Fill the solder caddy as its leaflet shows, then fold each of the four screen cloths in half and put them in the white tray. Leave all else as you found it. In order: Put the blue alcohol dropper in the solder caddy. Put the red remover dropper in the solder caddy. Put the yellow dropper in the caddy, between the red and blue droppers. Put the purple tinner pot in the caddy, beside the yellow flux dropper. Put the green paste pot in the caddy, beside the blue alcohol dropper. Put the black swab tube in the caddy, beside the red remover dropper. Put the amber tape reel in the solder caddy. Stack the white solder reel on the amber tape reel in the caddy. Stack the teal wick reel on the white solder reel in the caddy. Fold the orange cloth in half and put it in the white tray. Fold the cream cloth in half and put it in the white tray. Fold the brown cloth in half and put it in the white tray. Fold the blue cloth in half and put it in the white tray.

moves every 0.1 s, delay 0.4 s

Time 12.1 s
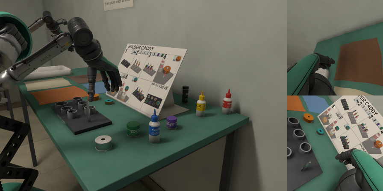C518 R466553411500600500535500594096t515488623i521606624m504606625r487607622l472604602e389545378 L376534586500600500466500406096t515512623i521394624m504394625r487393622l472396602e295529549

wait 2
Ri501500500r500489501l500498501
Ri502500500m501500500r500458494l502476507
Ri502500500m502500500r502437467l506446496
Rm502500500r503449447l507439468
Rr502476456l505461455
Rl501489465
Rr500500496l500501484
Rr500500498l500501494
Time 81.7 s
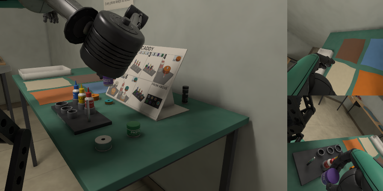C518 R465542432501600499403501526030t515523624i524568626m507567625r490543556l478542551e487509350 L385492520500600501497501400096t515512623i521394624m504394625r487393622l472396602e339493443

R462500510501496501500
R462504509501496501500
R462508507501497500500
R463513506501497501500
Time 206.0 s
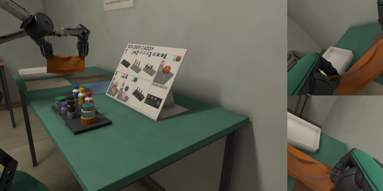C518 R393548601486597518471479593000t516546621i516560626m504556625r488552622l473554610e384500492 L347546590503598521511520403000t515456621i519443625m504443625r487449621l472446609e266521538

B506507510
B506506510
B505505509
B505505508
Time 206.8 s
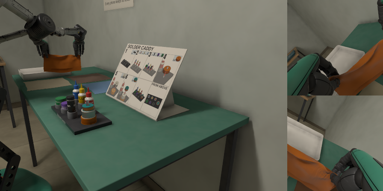C518 R383548614485597517465479591000t516546621i516560626m504556625r488552622l473554610e380500505 L337546601502598521518520404000t515456621i519443625m504443625r487449621l472446609e260521543

B502502503
hold
B500500501
L500499499
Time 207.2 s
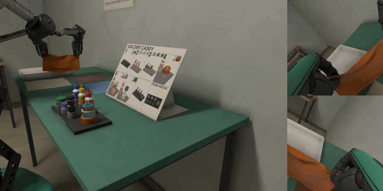C518 R379548619485597516463479591000t516546621i516560626m504556625r488552622l473554610e378500510 L333546605501598521520520404000t515456621i519443625m504443625r487449621l472446609e257521545

hold
hold
hold
hold
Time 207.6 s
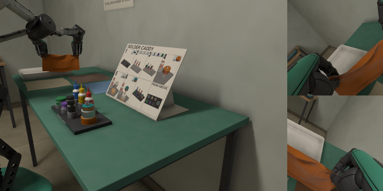C518 R378548620485597516463479590000t516546621i516560626m504556625r488552622l473554610e378500510 L333546605501598521520520404000t515456621i519443625m504443625r487449621l472446609e257521545

hold
hold
hold
hold
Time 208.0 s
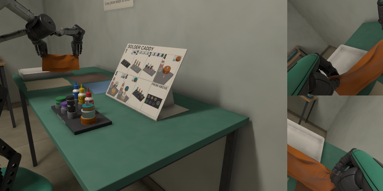C518 R378548620485597516463479590000t516546621i516560626m504556625r488552622l473554610e378500510 L333546605501598521520520404000t515456621i519443625m504443625r487449621l472446609e257521545

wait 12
B501505502
B502517506
B504530510
B505536512
B505534512
B503523508
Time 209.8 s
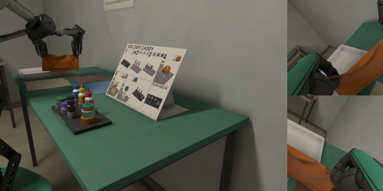C518 R378548620484597516463479590000t516546621i516560626m504556625r488552622l473554610e378500511 L332545605501598521520521404000t515456621i519443625m504443625r487449621l472446609e256521545

B503512507
B508513516
B515525531
B521536543
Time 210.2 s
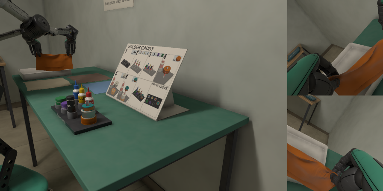C518 R358548633485598515459480589000t517546621i516560626m504556625r488552622l473554610e364500523 L313546617501598521524520405000t515456621i519443625m504443625r487449621l472446609e241521553

B523541548
B521537544
B514526531
hold
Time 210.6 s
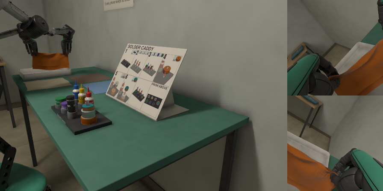C518 R351547639482597516455478587000t517546621i516560626m504556625r488552622l473554610e359500532 L307544620498597522528522407000t515456621i519443625m504443625r487449621l472446609e234521556

hold
hold
hold
hold
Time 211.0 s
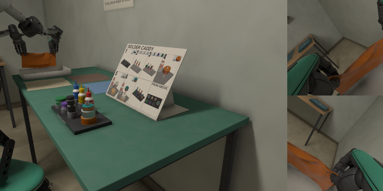C518 R316549665483598512444481581000t517546621i516560626m504556625r488552622l473554610e342500556 L275547641498598520540519410000t515455621i519443625m504443625r487449621l472446609e216521564

hold
hold
hold
hold
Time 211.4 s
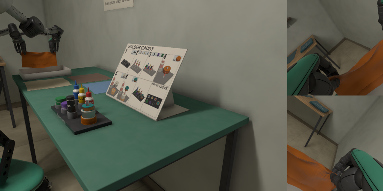C518 R320547661481597513445479580000t517546621i516560626m504556625r488552622l473554610e343500555 L279545637496598521540521411000t515455621i519443625m504443625r487449621l472446609e217521564

hold
hold
hold
hold
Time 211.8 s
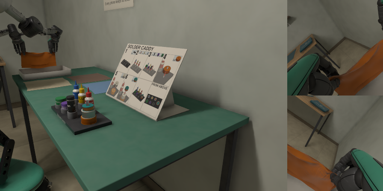C518 R319547662482597513444479580000t517546621i516560626m504556625r488552622l473554610e343500555 L278545638497598521540520411000t515455621i519443625m504443625r487449621l472446609e216521564

hold
hold
hold
hold
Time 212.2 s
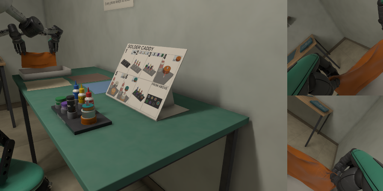C518 R319548662482597513444479581000t517546621i516560626m504556625r488552622l473554610e343500555 L278546638497598521540520411000t515455621i519443625m504443625r487449621l472446609e217521564

hold
hold
hold
hold
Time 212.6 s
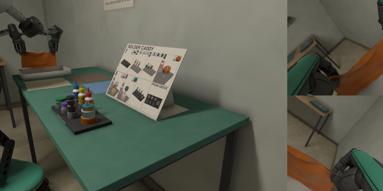C518 R319547662481597513445479580000t517546621i516560626m504556625r488552622l473554610e343500555 L278546638497598521540520411000t515455621i519443625m504443625r487449621l472446609e217521564

hold
hold
hold
hold
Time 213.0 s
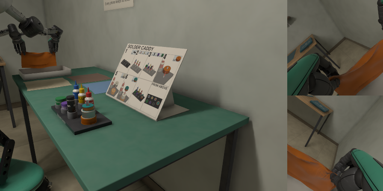C518 R319548662482597513444479580000t517546621i516560626m504556625r488552622l473554610e343500555 L278546638497598521540520411000t515455621i519443625m504443625r487449621l472446609e217521564

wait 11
R500501500 L500501500
R500502501501500499500 L501502501501500499500
R501504503502500498500 L502505501501500498500
R501507504503500497500 L502507502502500497500
R501510505503500496500 L502510503503500496500
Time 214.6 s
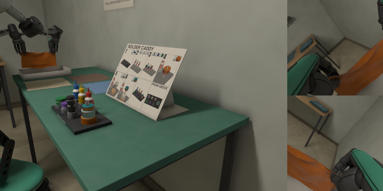C518 R319548662482597513444479580000t517546621i516560626m504556625r488552622l473554610e343500555 L278546638497598521540520411000t515455621i519443625m504443625r487449621l472446609e217521564

R501512505504500496500 L503512503503500496500
R502514505505499496500 L504515502503500496500
R503516504505500497500 L504516501503500496500
R502516503504500498500 L503517501503500498500
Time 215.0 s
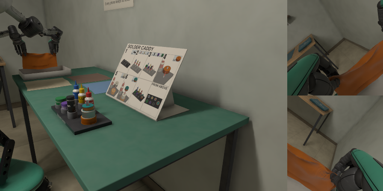C518 R320551664486598516444479580000t517546621i516560626m504556625r488552622l473554610e341500556 L279549639501597524541521411000t515455621i519443625m504443625r487449621l472446609e216522562

R501516501503500499500 L502516500503500499500
R502516499502500500500 L503516497502500500500
R504517495502500501500 L504516494502500501500
R506516493502500501500 L505515493502500501500
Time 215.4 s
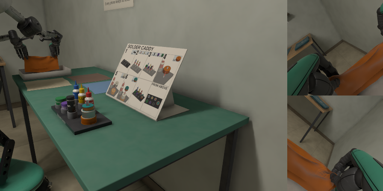C518 R321558666490597522442476578000t517546621i516560626m504556625r488552622l473554610e339500557 L281556641505596528542523412000t515455621i519443625m504443625r487449621l472446609e216523560

R507515492502500501500 L506515491502500501500
R507513491502500501500 L507513490502500501500
R508512490501500501500 L507512490
R508511489501500501500 L508511489501500501500
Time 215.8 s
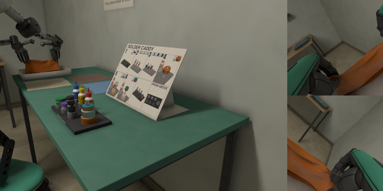C518 R322565664489596525442474577000t517546621i516560626m504556625r488552622l473554610e338501556 L282563639505595531542526413000t515455621i519443625m504443625r487449621l472446609e217524558

R509511488501500501500 L509511488
R509511487501500501500 L509510488501500501500e507500498
R510510488501500501500 L510510487502500501500e507500498
R509510488502500501500 L509509488502500501500
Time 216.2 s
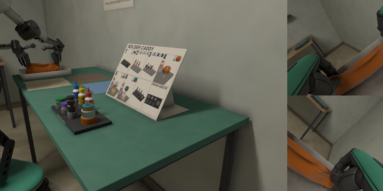C518 R326570660488596527443471577000t517546621i516560626m504556625r488552622l473554610e339505552 L286568635503594533541529413000t515455621i519443625m504443625r487449621l472446609e219524556

R509510487502500502500 L509510488502500501500
R509509488502500502500 L510510487502500501500
R509509488502500502500 L510509487502500501500
R509509487502500501500 L509508487502500502500
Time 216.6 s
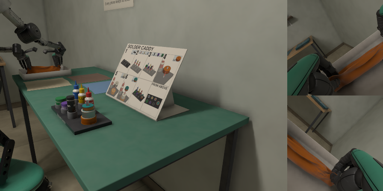C518 R329575655487595529443469576000t517546621i516560626m504556625r488552622l473554610e341509547 L290573629502594535541531414000t515456621i519443625m504443625r487449621l472446609e222525554

R510509487502500501500 L510508487
R509507488 L509507488501500501500e509499499
R508506489501500501500 L508506489501500501500e506499502
R506504492 L506504491e505498503
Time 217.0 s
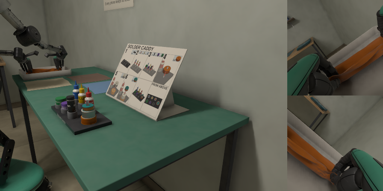C518 R333578650485594532444465575000t517546621i516560626m504556625r488552622l473554610e343512543 L293576625500593537540534415000t515456621i519443625m504443625r487449621l472446609e225525552

R505504493 L505503493e504498503
R504501496 L504501496e503498504
R502502497 L502501497e501499505
L501501498500500500500
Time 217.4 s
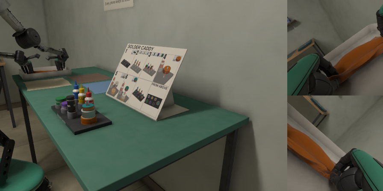C518 R337582645483593534445463575000t517546621i516560626m504556625r488552622l473554610e344515537 L297580619498592539540537416000t515456621i519443625m504443625r487449621l472446609e229525552

hold
hold
hold
hold
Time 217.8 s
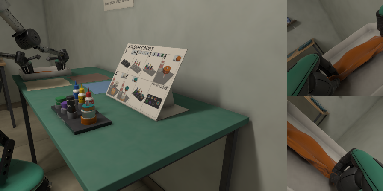C518 R338582644483593534445463575000t517546621i516560626m504556625r488552622l473554610e345516536 L298580618498592539540537416000t515456621i519443625m504443625r487449621l472446609e230524553

hold
L499499501
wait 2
L500500500
hold
Rt502520490i504479492m501493497r499501500l500501500 Lt504478489i501517493m501508497r500499501l500499500
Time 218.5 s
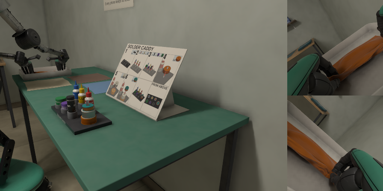C518 R338582644483593534445463575000t517546621i516560626m504556625r488552622l473554610e345516536 L298580618498592539540537416000t515456621i519443625m504443625r487449621l472446609e229524553

Rt500506497i504488496m501500499r499506500l499506500 Lt502492497i502507497m500501499r500493501l500494500
Rt498489502i503501499m500506500r500507499l500510500 Lt500510501i501496499m500494500r500489500l500489500
Rt496483503i501505499m500508500r500511500l500511500 Lt499516503i500492500m500492500l500492500
Rt496482504i501507500m500508501r500509500l500509500 Lt499518503i500491500m500492500r500492500l500492500
Rt498489502m500504500 Lt499511502i500494501m500496501r500495500
Rt500497500i500502500m500501500 Lt500503500i500499500
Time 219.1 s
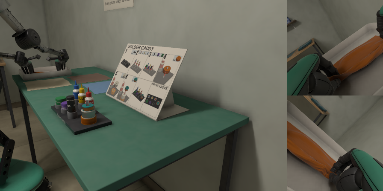C518 R338582644483593534445463575001t518544621i520559625m504559625r487557622l472559610e345516536 L298580618498592539540537416000t516457622i521442625m504441625r487443622l472440609e229524553

Rt500499500
Ri500499500 L500500499t500499500i500501500m500501500
R500499499498500499500 L501500499498500499500
R501499497496500497500 L502499497495500497500
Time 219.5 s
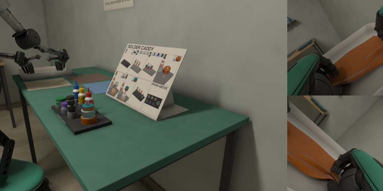C518 R338582644483593534445463575023t515528624i521566625m504566625r487566622l472568610e345516536 L298580618498592539540537416024t515473624i521434625m504434626r487434621l472433609e229524553

R503499496493500495500 L503499496493500494500
R504498495491500493500t500501500 L504498495491500493500
R505496494490500493500 L504497494490500493500
R505493493491500494500 L504493494491500494500
R505488494493500495500 L504488494493500495500
